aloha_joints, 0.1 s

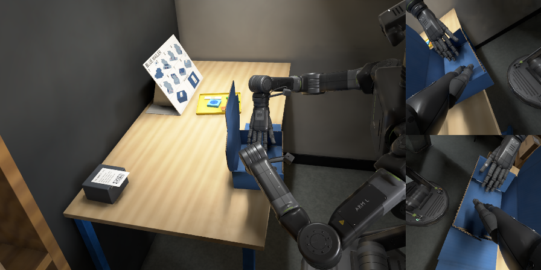R joints 65 36 -53 98 83 -98 -26, 442 -153 848, -18 -31 -93, 9 94 -33, 28, tips 56 104 74, 26 140 101, 4 154 101, -18 145 98, -40 123 85. L joints 60 42 -55 106 85 -82 -26, 423 124 822, -12 12 -99, -13 98 14, 30, tips 55 -104 74, 27 -143 97, 4 -154 102, -18 -145 97, -40 -122 87. Torso joints 224. Base. Camera 328 971 1649, 27 -78 -57, -96 -27 -9
[1.045, 0.727, -0.957, 1.851, 1.477, -1.424, -0.452, 0.31, 0.055, -0.104, 0.074, 0.027, -0.143, 0.097, 0.004, -0.154, 0.102, -0.018, -0.145, 0.097, -0.040, -0.122, 0.087, 1.141, 0.627, -0.925, 1.719, 1.442, -1.709, -0.455, 0.29, 0.056, 0.104, 0.074, 0.026, 0.140, 0.101, 0.004, 0.154, 0.101, -0.018, 0.145, 0.098, -0.040, 0.123, 0.085, 0.224, 0.000, 0.000, 0.000]

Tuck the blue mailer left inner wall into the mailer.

[1.044, 0.726, -0.958, 1.851, 1.476, -1.427, -0.447, 0.31, 0.056, -0.104, 0.075, 0.027, -0.143, 0.097, 0.004, -0.153, 0.101, -0.018, -0.145, 0.097, -0.041, -0.122, 0.086, 1.124, 0.608, -0.966, 1.710, 1.382, -1.697, -0.449, 0.29, 0.056, 0.104, 0.074, 0.026, 0.143, 0.097, 0.004, 0.153, 0.102, -0.018, 0.145, 0.098, -0.041, 0.123, 0.084, 0.224, 0.000, 0.000, 0.000]
